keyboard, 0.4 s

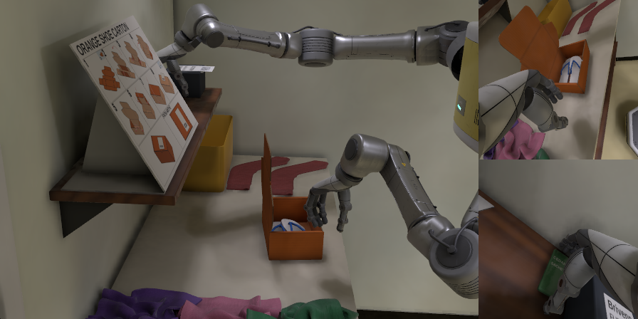R -218 395 1581, -5 100 1, -100 -5 3, 104, tips 8 -18 129, 25 120 131, 7 112 133, -11 118 128. L 235 644 1275, 6 100 -6, 67 -9 -74, 40, tips 14 -23 134, 25 -79 135, 7 -78 135, -11 -79 132. Base. Camera 803, 0 35 94, 100 -1 0

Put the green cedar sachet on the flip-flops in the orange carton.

R> f9 middle 0 7 -3 ring 0 2 -1 L> x1
